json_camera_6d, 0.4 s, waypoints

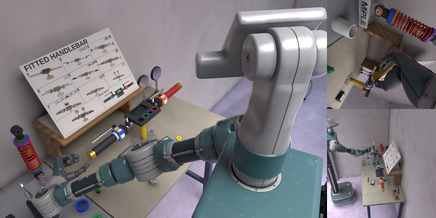R -310 201 1006, 60 -26 75, -78 -37 50, 42, tips 15 18 124, 24 75 125, 7 75 125, -10 41 65, -21 39 59. Base. Camera 924, -3 -78 -62
{"arm": {"position": [-0.310, 0.201, 1.006], "rotation": [-0.144, 0.893, 0.426, -0.784, -0.366, 0.502], "gripper": 0.042, "thumb": [0.015, 0.018, 0.124], "index": [0.024, 0.075, 0.125], "middle": [0.007, 0.075, 0.125], "ring": [-0.010, 0.041, 0.065], "little": [-0.021, 0.039, 0.059]}, "base": [0.000, 0.000, 0.000]}

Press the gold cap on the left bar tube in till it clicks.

{"arm": {"position": [-0.309, 0.197, 1.002], "rotation": [-0.143, 0.895, 0.422, -0.784, -0.363, 0.504], "gripper": 0.042, "thumb": [0.015, 0.018, 0.124], "index": [0.023, 0.075, 0.125], "middle": [0.007, 0.075, 0.125], "ring": [-0.010, 0.040, 0.065], "little": [-0.021, 0.039, 0.059]}, "base": [0.000, 0.000, 0.000]}
